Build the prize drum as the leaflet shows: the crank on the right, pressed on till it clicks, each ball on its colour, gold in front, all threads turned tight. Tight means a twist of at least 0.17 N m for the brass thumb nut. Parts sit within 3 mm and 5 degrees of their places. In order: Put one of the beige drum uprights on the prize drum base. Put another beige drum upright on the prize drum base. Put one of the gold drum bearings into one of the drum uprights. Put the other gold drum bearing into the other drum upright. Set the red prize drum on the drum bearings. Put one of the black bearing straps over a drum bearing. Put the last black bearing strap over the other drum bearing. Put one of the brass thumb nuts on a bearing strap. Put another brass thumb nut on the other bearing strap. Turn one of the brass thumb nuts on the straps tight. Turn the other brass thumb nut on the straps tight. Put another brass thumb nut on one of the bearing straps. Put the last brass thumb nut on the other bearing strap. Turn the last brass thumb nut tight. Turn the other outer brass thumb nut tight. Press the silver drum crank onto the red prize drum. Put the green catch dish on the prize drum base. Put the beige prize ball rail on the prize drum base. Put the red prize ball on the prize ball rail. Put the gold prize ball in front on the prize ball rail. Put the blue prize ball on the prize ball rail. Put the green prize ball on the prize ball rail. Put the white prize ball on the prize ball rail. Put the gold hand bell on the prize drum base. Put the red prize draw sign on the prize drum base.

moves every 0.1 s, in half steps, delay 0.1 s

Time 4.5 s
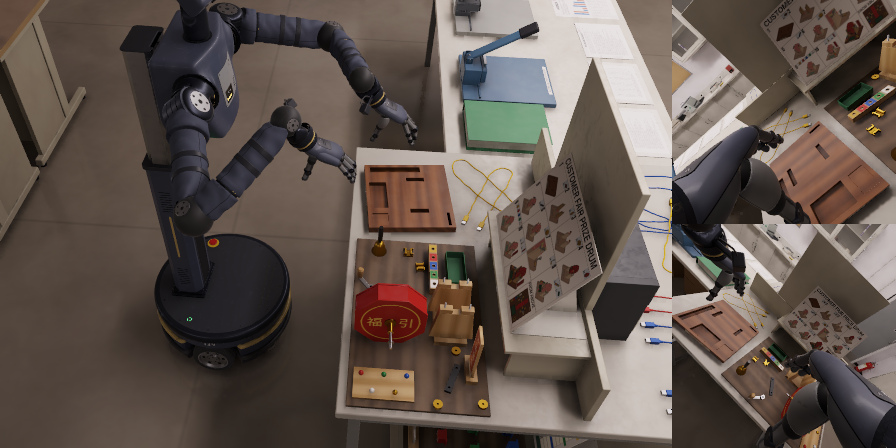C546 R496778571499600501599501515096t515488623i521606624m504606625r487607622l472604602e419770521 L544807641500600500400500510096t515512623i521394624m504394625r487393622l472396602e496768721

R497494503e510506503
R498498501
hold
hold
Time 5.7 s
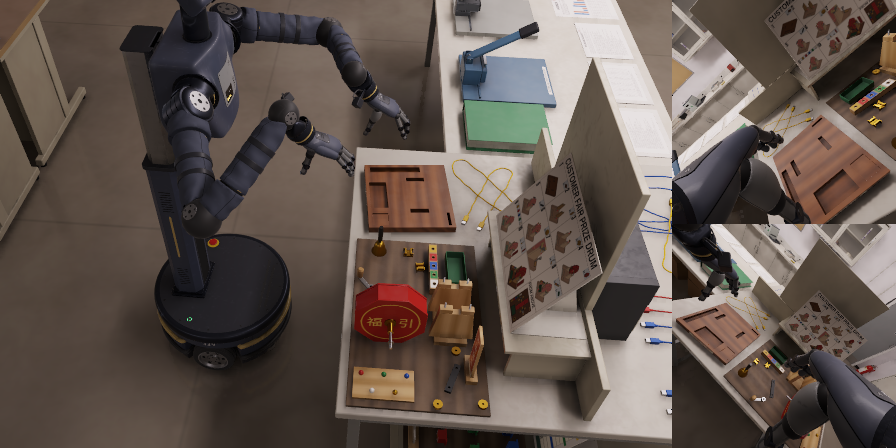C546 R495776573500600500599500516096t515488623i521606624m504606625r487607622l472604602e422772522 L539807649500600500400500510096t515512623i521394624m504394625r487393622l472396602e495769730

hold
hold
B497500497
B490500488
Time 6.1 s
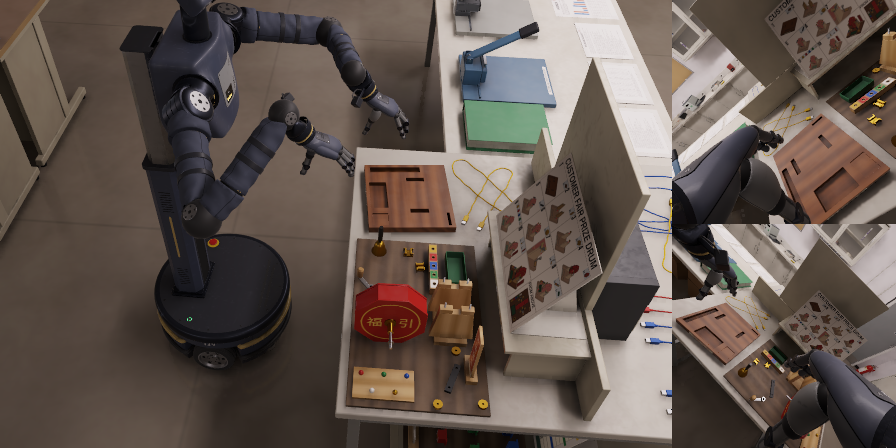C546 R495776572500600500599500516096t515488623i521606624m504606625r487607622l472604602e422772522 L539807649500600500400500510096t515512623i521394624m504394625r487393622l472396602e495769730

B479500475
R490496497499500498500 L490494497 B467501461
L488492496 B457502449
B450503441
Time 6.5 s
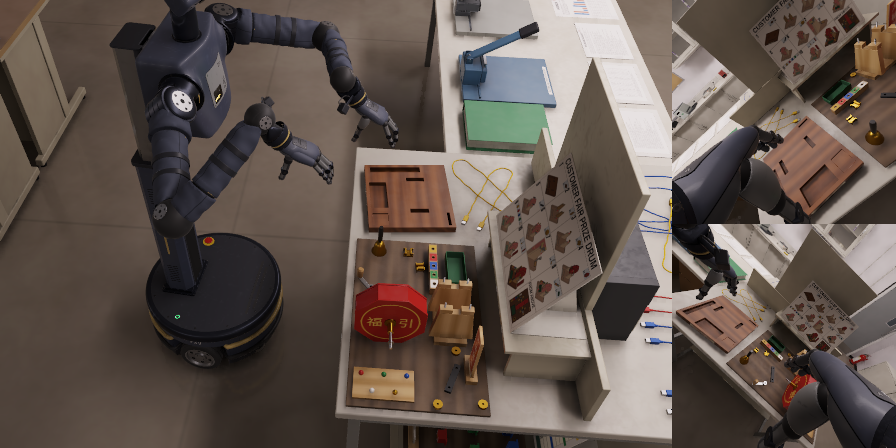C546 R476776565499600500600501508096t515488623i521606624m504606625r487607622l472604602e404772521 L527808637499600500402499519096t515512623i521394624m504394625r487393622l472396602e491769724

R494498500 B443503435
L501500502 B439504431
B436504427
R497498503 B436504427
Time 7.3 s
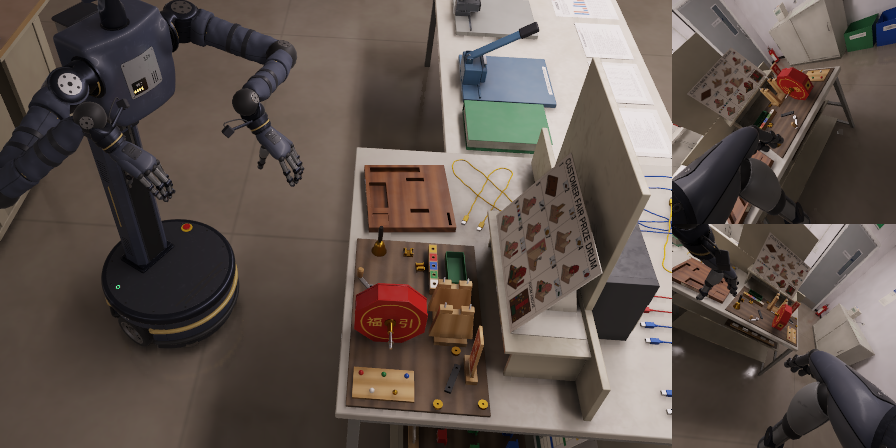C546 R379776554500600500594500466096t515488623i521606624m504606625r487607622l472604602e297771544 L455807599500600500418500558096t515512623i521394624m504394625r487393622l472396602e460769693

B465502460
L506502500 B475501473
R509502497 L508504499 B486501487
R512502498 L509504501 B498501493
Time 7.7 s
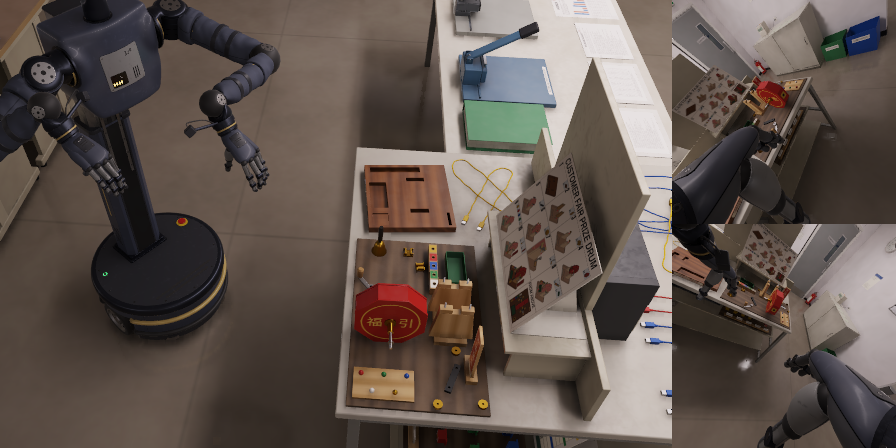C546 R354776559501600500590499456096t515488623i521606624m504606625r487607622l472604602e267771560 L434806596500600500425500566096t515512623i521394624m504394625r487393622l472396602e448769687

B512501487
B525500471
R502504493 L501504491 B537499454
B547498443
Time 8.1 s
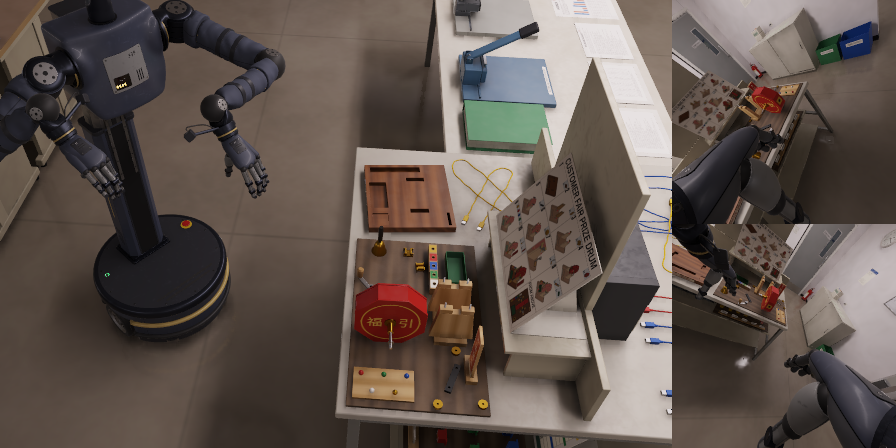C546 R353776554500600500587500451096t515488623i521606624m504606625r487607622l472604602e266772559 L435807586500600499429500570096t515512623i521394624m504394625r487393622l472396602e451769680

B555497435
R499502496 L500502496 B560496430
B562496429
B560496431
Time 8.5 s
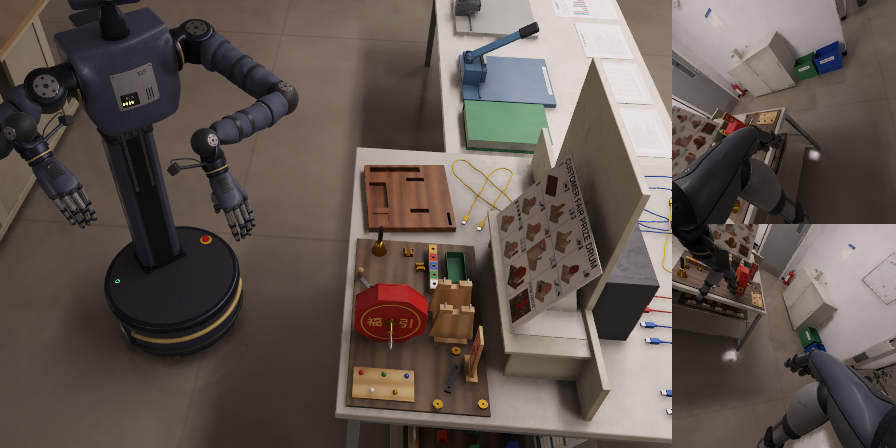C546 R342776532500600500576500435096t515488623i521606624m504606625r487607622l472604602e258771556 L429807547500600500444500583096t515512623i521394624m504394625r487393622l472396602e463769638

B556496435
B549497444
R497498503 B539498457
B527499470
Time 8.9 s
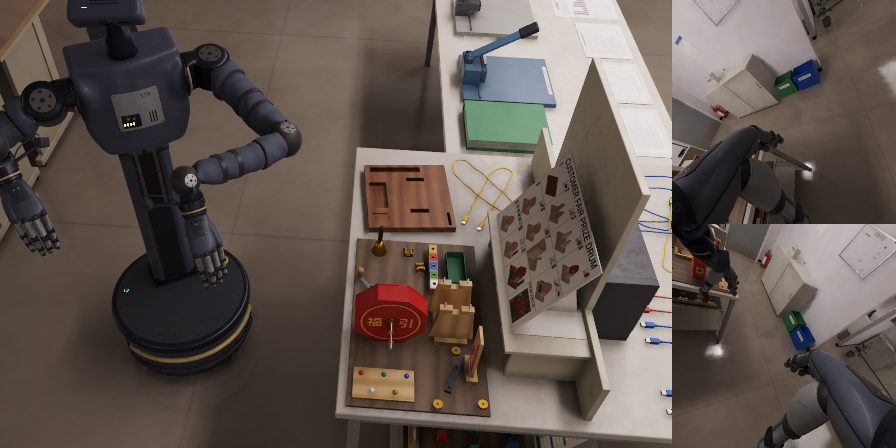C546 R329777513500600500562500422096t515488623i521606624m504606625r487607622l472604602e250771553 L417807512500600500460500592096t515512623i521394624m504394625r487393622l472396602e467769594

R503496508 L503496508 B514499484
R503494509 L503496509 B506499499
B508499512
R501498504 L501498504 B516500523
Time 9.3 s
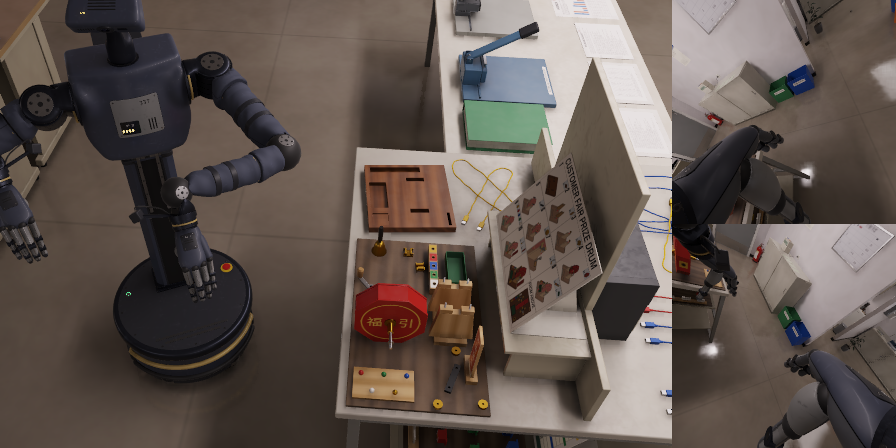C546 R327776509500600500559500420096t515488623i521606624m504606625r487607622l472604602e248772551 L415807505500600500464500593096t515512623i521394624m504394625r487393622l472396602e467769580

R505504492 B526500533
L507506491 B534501542
B541501551
R506500500 L506502500 B548502559
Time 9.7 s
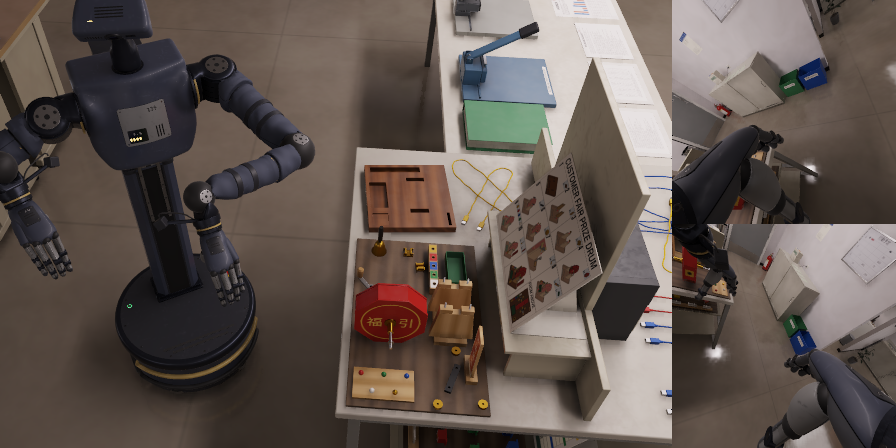C546 R346776494500600500568500426096t515488623i521606624m504606625r487607622l472604602e261772532 L434807500500600500454500589096t515512623i521394624m504394625r487393622l472396602e476769581

L503500503 B554503566
B558503571
B561504574
R504500499 B564504579
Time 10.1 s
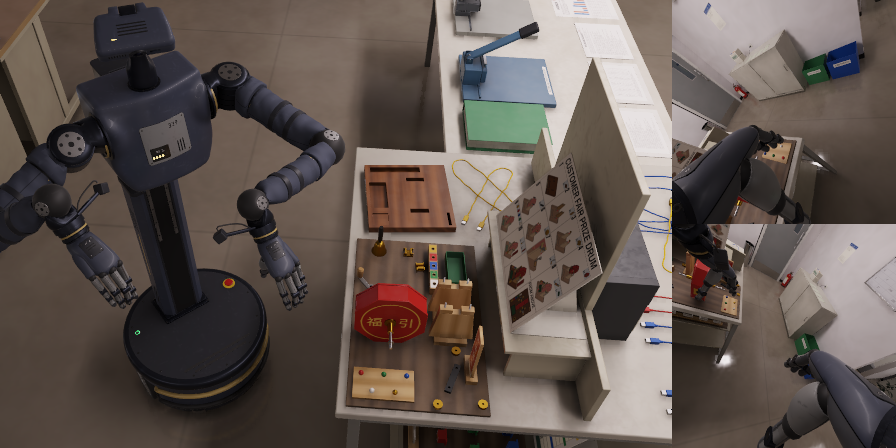C546 R386776474500600500581500441096t515488623i521606624m504606625r487607622l472604602e294772495 L471807497500600500437500578096t515512623i521394624m504394625r487393622l472396602e496769585

L503500503 B565505580
B565505579
B564505577
B561505573
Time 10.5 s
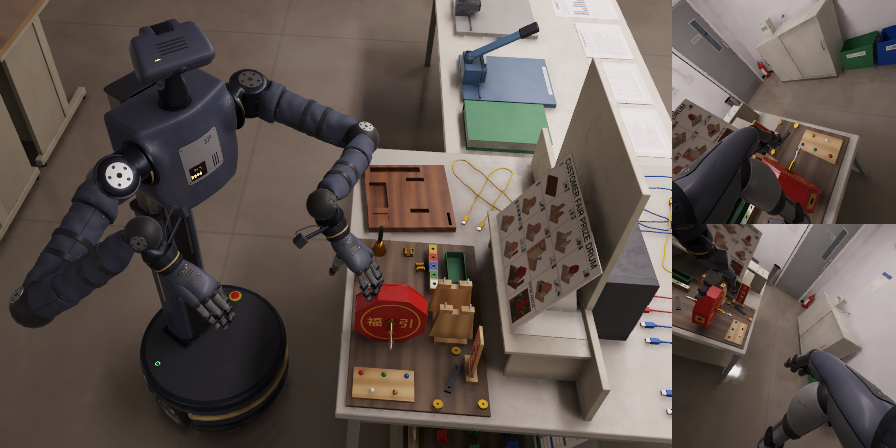C546 R446776460500600500594500466096t515488623i521606624m504606625r487607622l472604602e358772452 L522807505500600500418500558096t515512623i521394624m504394625r487393622l472396602e523769598

B558504569
B553504562
L496496501 B548503556
R495498504 B541503548
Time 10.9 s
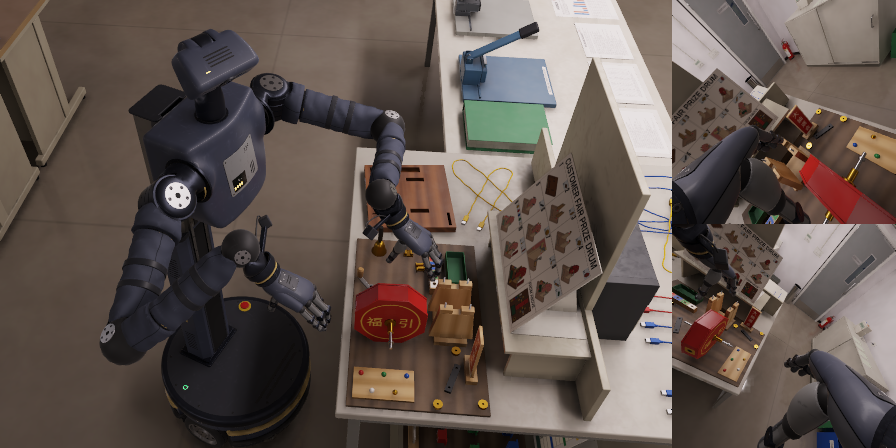C546 R487776460500600500599500483096t515488623i521606624m504606625r487607622l472604602e396772437 L553807518500600500409500542096t515512623i521394624m504394625r487393622l472396602e536769608

B534502539
B526502529
L494498500 B517501519
L493498498 B508501509
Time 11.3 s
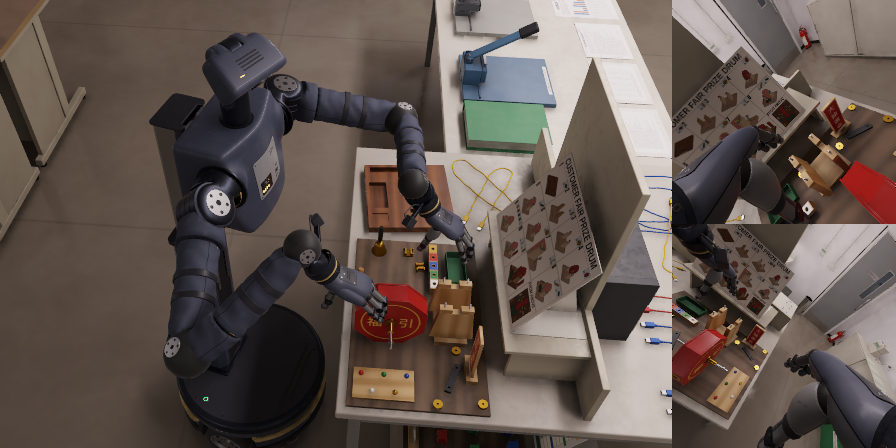C546 R513777464500600500600500495096t515488623i521606624m504606625r487607622l472604602e431772429 L572807529500600500405500531096t515512623i521394624m504394625r487393622l472396602e546769618

R491496499
hold
hold
L502500499
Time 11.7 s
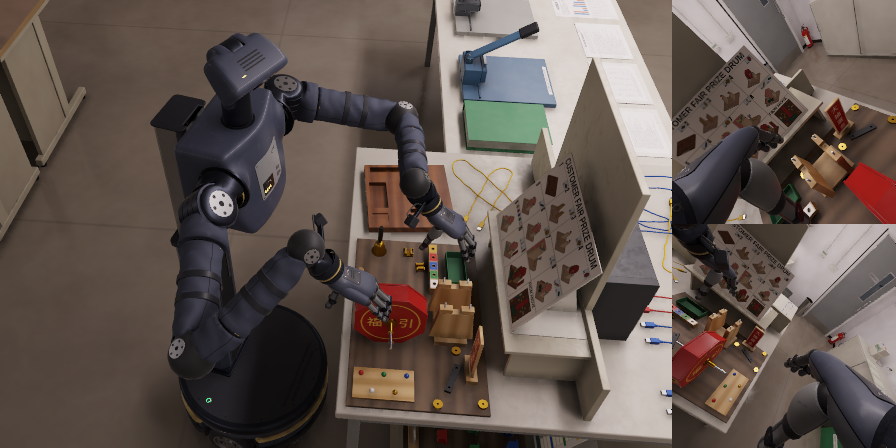C546 R512776463500600500600500495096t515488623i521606624m504606625r487607622l472604602e431772429 L571807529500600500405500531096t515512623i521394624m504394625r487393622l472396602e546769618

hold
hold
R497500499
hold
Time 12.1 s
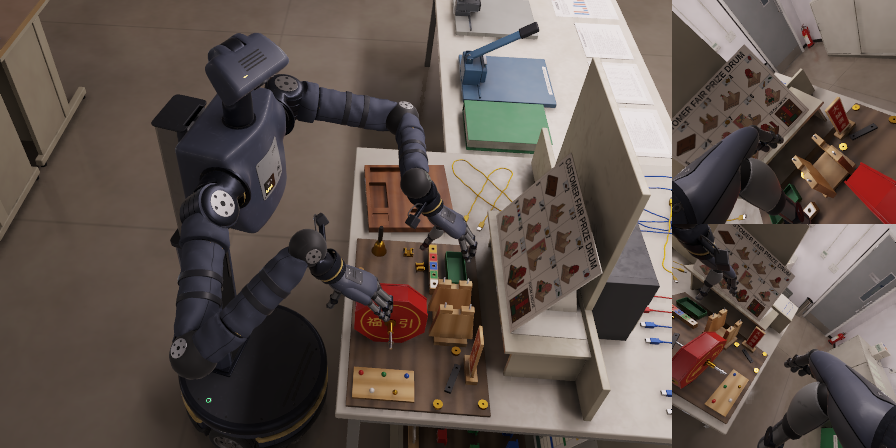C546 R513776464500600500600500495096t515488623i521606624m504606625r487607622l472604602e431772429 L572807529500600500405500531096t515512623i521394624m504394625r487393622l472396602e546769618

hold
B500500500
Lm500502500
Li498500500m500519499r500511501l500502501
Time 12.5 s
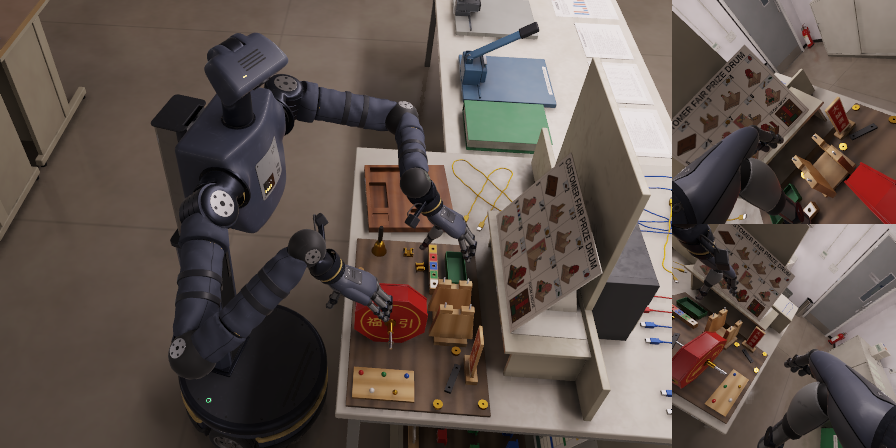C546 R513776463500600500600500495096t515488623i521606624m504606625r487607622l472604602e431772429 L572807529500600500405500531096t515512623i521394624m504394625r487393622l472396602e546769618

Li496500500m500544485r500542494l502524507
Li495500500m501555462r502563467l506554496
Lm502541456r503551448l507561468
Li498500500l504537454
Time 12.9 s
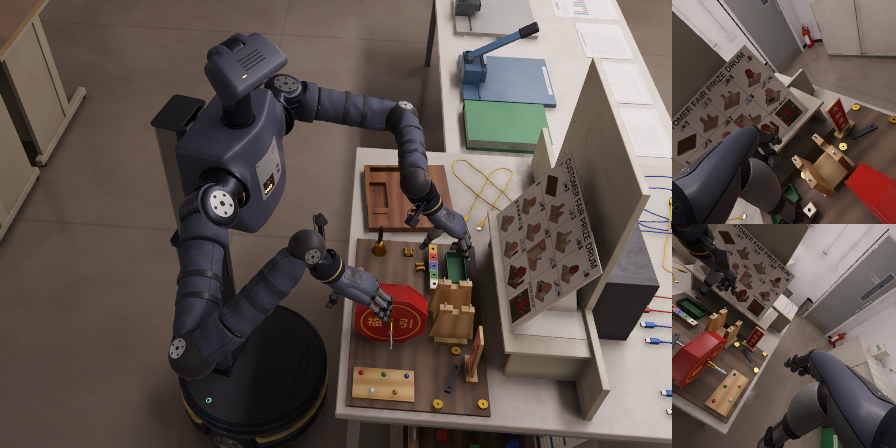C546 R513776463500600500600500495096t515488623i521606624m504606625r487607622l472604602e431772429 L572807529500600500405500530076t515512623i517395624m505447599r488449603l476437606e546769618

Lm501504487l502511463
Lm501501494l500500484
Lm500500495r500499495l501500495
L504506494500498500500l500500498
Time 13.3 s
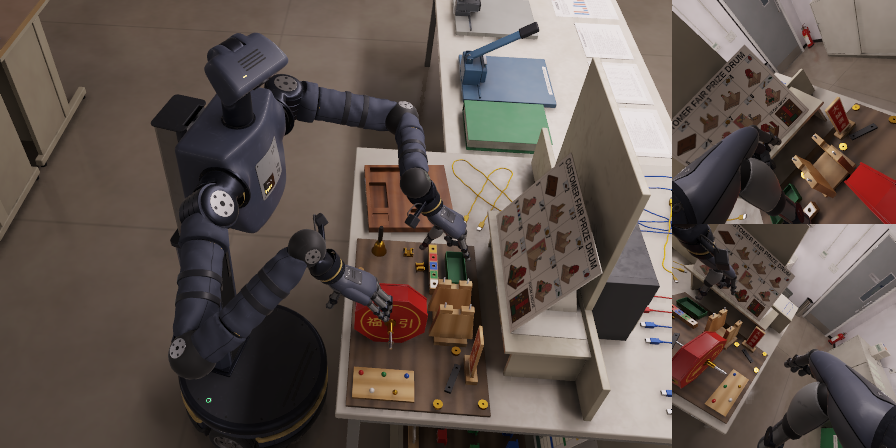C546 R513776463500600500600500495096t515488623i521606624m504606625r487607622l472604602e431772429 L572807529500600500405500530072t515512623i515395624m506456577r490460570l479461561e546769618

L509518484500494500500
L517536466500488500500r500500499
L525554448500482500500
L533562439500478500500
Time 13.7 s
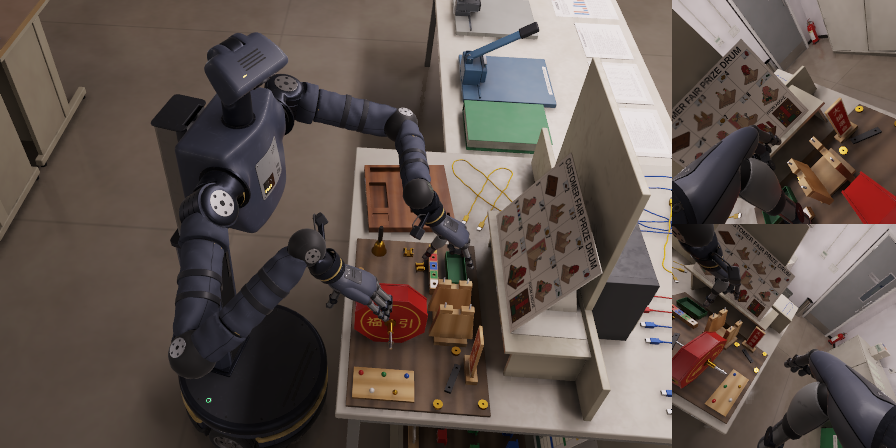C546 R513776464500600500600500495096t515488623i521606624m504606625r487607622l472604602e431772429 L576814522500600500402500522072t515512623i515394624m506456574r490460566l479461560e545773609

L533566439499478498500
L528554449499482498500
L518538463499486498500
L510520481499492498500
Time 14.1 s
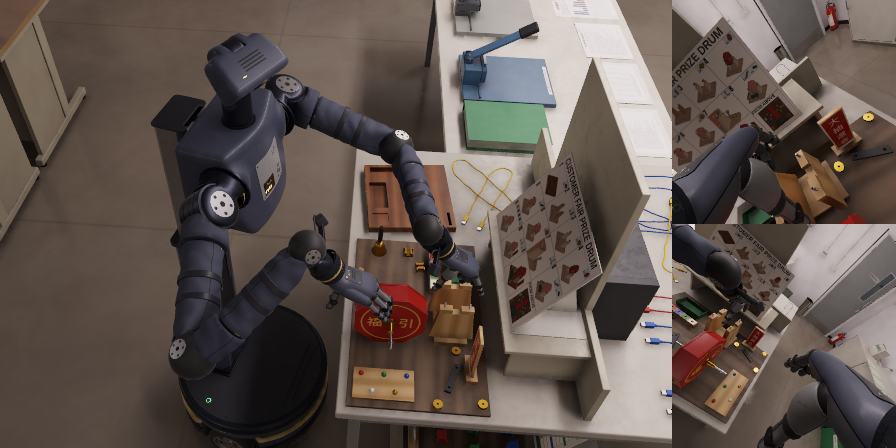C546 R513776463500600500600500495096t515488623i521606624m504606625r487607622l472604602e431772429 L581826512499600500400499509072t515512623i515394624m506456574r490460566l479461560e541777596

L504506494
hold
L500500500
L500500500
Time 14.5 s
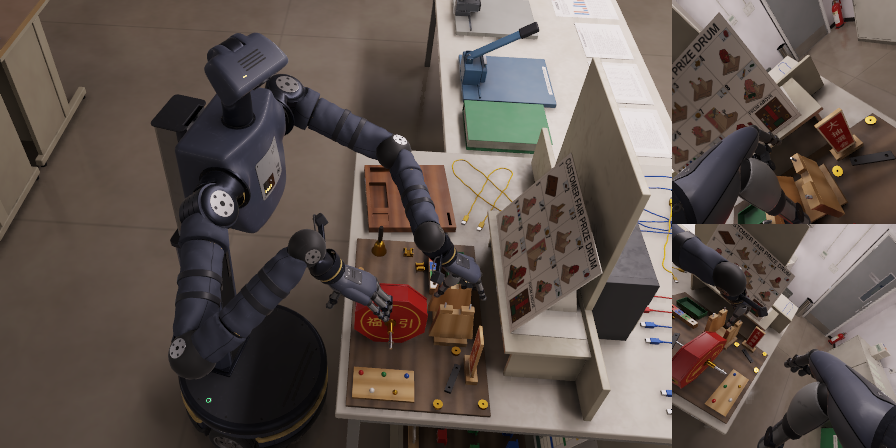C546 R513776464500600500600500495096t515488623i521606624m504606625r487607622l472604602e431772429 L582827510500600500400500507072t515512623i515394624m506456574r490460566l479461560e540777592

hold
hold
L500506500
L500516500
L499530498e496508495
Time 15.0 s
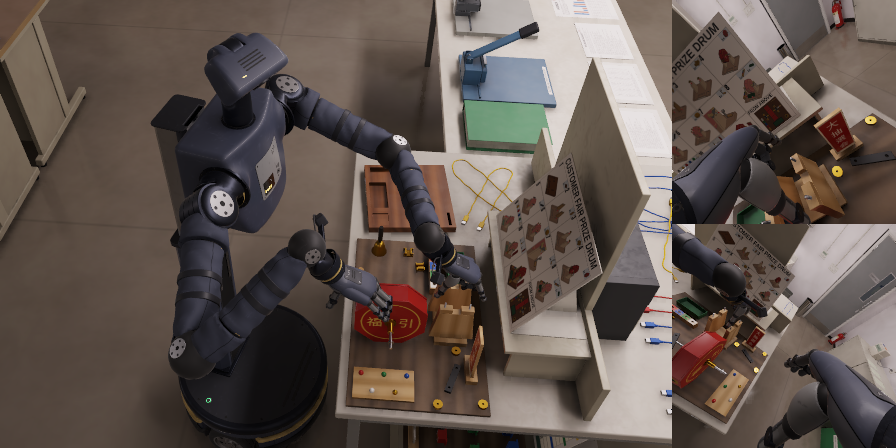C546 R513776463500600500600500495096t515488623i521606624m504606625r487607622l472604602e431772429 L582828510500600500400500507072t515512623i515394624m506456574r490460566l479461560e540778592

L499544498e493514494
L499546498e492518495
L497542499
L500530500
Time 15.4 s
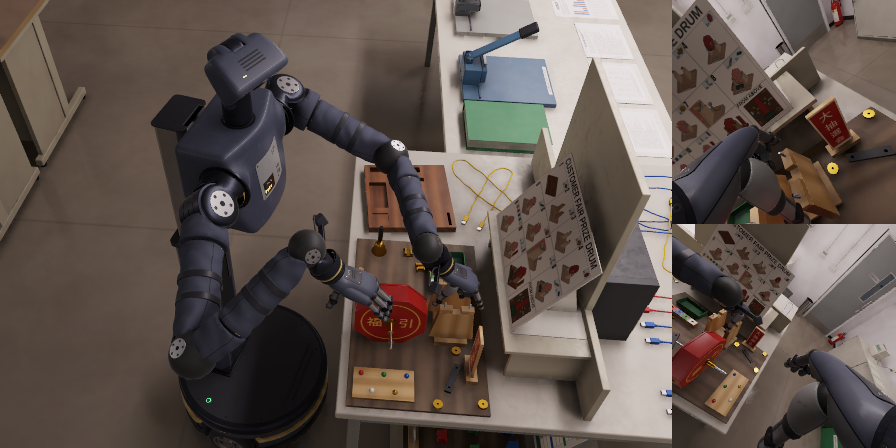C546 R513776463500600500600500495096t515488623i521606624m504606625r487607622l472604602e431772429 L582837509500600500400500507072t515512623i515394624m506456574r490460566l479461560e538781590

L500518500
L500508500
hold
hold
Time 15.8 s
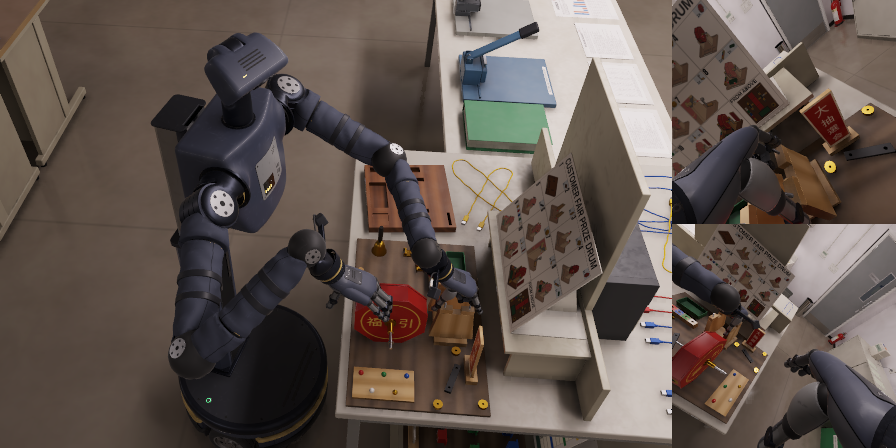C546 R513776463500600500600500495096t515488623i521606624m504606625r487607622l472604602e431772429 L582841509500600500400500507072t515512623i515394624m506456574r490460566l479461560e537783590

Lt500499500i500501500
Lt500495501i500504501
Li500505501
Lt500492501i500509501
Lt500493501i500508501
Lt500499500i500506500
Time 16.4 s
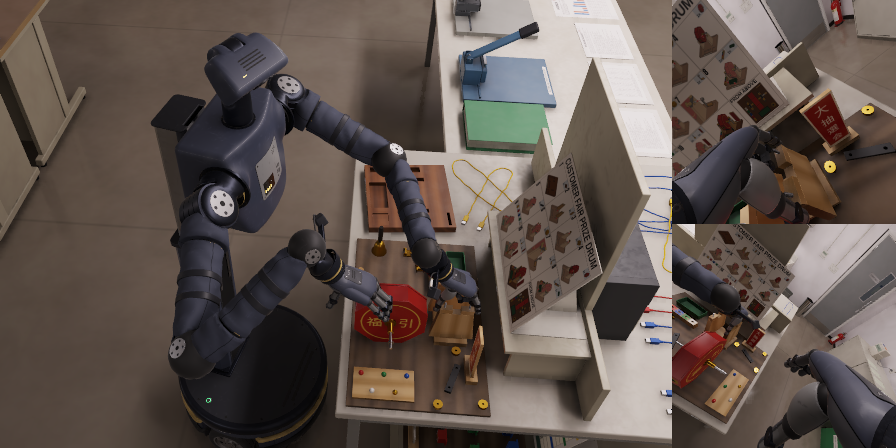C546 R513776463500600500600500495096t515488623i521606624m504606625r487607622l472604602e431772429 L582841509500600500400500507063t515507624i516401625m506456574r490460566l479461560e537783590

Lt500491502i500509502r500500499
Lt500477502i500521502m500500497r500500497l501500498
Lt501463501i501533500
Lt501462500i502536499m500500497r500500497l501500497
Lm501500497r500500497
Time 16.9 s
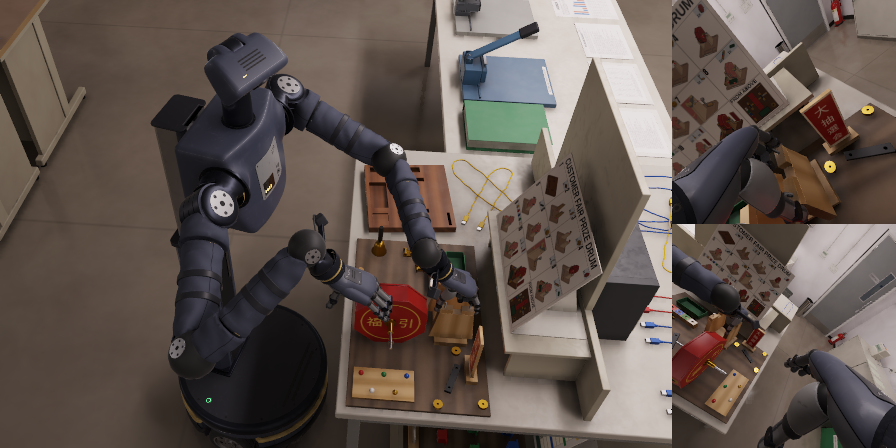C546 R513776463500600500600500495096t515488623i521606624m504606625r487607622l472604602e431772429 L582841509500600500400500507059t515504625i515404626m506456572r490460564l479461558e537783590

Lt501464499m501500497r500500497l501500497
Li502536498m500500497r500500497
Lt502464499m500500497r500500497l500500498
L500496500m500500497l500500498
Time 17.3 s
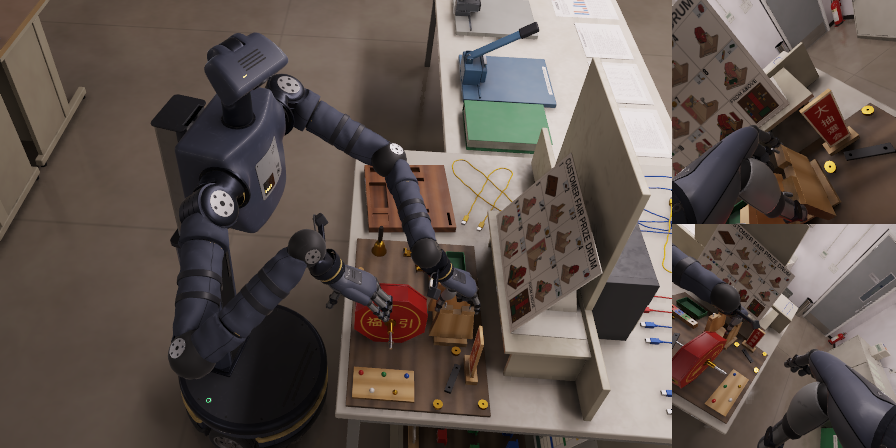C546 R513776463500600500600500495096t515488623i521606624m504606625r487607622l472604602e431772429 L582841509500600500400500507058t515503625i516404626m507456568r491460561l480461555e537783590

L500492500m500500497r500499497l500500498
L500482500
L500470500m500499498l500499499
L500460500
